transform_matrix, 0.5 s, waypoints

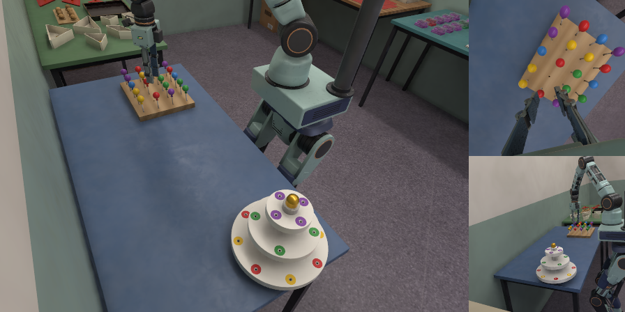R 387 -328 154, 0 1 -100, -67 -74 0, 40. Base. Camera 648 637 701, -40 -59 -70, -86 51 7
matrix: 0.738 -0.675 -0.002 0.387 -0.675 -0.738 0.007 -0.328 -0.006 -0.004 -1.000 0.154; gripper: 0.040
base: 0.000 0.000 0.000

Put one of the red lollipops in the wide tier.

matrix: 0.722 -0.692 -0.002 0.394 -0.692 -0.722 -0.001 -0.408 0.000 0.002 -1.000 0.137
